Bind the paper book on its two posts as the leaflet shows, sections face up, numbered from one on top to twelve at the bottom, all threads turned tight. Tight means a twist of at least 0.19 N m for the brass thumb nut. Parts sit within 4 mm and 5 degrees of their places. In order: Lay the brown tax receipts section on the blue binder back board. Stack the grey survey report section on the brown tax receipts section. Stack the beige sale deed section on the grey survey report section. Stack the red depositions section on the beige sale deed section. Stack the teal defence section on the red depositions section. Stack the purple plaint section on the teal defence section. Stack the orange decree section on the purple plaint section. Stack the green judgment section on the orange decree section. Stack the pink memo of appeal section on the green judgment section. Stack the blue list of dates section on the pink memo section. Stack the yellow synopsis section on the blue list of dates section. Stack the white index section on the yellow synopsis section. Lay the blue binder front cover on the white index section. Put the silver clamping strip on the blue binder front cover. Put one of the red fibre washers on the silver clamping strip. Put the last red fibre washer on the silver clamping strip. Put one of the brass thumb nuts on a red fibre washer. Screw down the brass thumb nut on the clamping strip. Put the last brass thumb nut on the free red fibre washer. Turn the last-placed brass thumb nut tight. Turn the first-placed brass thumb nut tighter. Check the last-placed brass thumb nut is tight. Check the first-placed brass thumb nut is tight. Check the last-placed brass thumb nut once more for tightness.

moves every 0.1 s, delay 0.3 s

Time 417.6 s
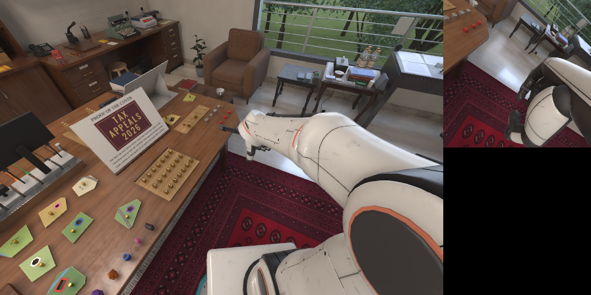C547 R536649380500600500544500590012t525543654i525591657m509562605r486557594l470556584e538534256

B556481524
B553481523
B549483522
B547484521
B545485520
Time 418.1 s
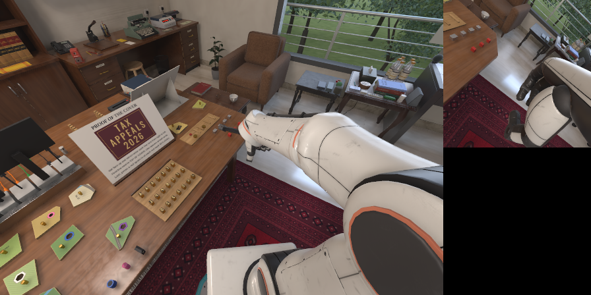C547 R536649380500600500544500590012t525543654i525591657m509562605r486557594l470556584e538534257

B541486518
B537488516
B534489515
B530489513
B526490511
